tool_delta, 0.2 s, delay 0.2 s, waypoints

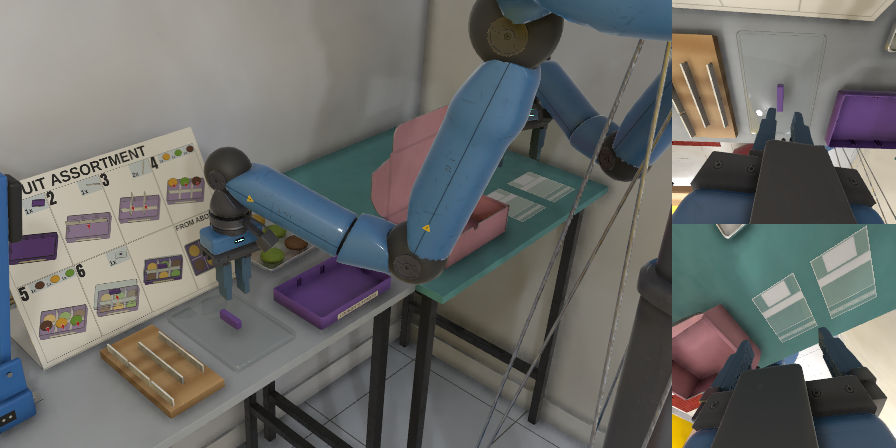R 423 722 1562, 0 100 0, 89 0 45, 94. L -155 759 1082, 0 100 0, 79 0 61, 24. Base. Camera 849, 1 50 86, 100 -3 0

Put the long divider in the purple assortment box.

R500501500500500500500 L485448508501500495500 B500500500
